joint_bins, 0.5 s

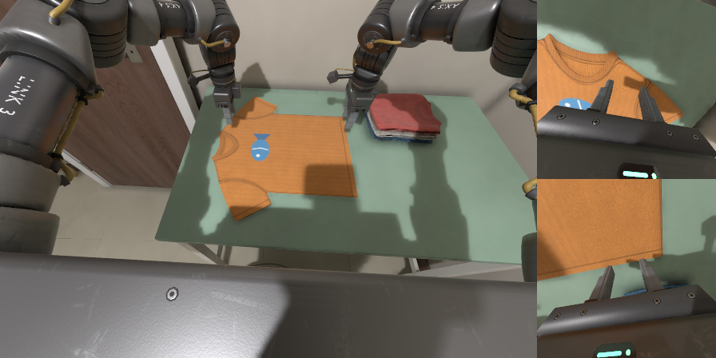R joints 106 15 -128 68 -64 26 -126, 643 -230 59, 0 0 -100, 100 0 0, 45. L joints 104 6 -126 62 -65 28 57, 646 159 55, -1 0 -100, 100 0 -1, 45. Torso joints 629. Base. Camera 118 3 529, 51 3 -86, 5 -100 0

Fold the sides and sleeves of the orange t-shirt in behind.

109 129 136 119 128 114 122 104 115 126 125 122 136 121 128 104 128 128 128 128
